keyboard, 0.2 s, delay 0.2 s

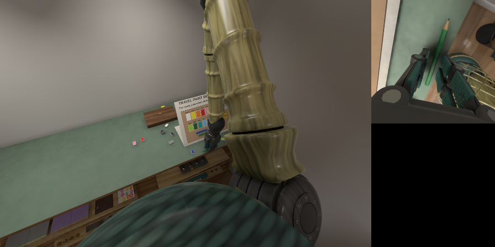R 157 708 437, 0 100 0, 48 0 -88, 25. Base. Head -33 48. Camera 727, 0 74 67, 100 0 0

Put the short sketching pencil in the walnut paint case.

> x24
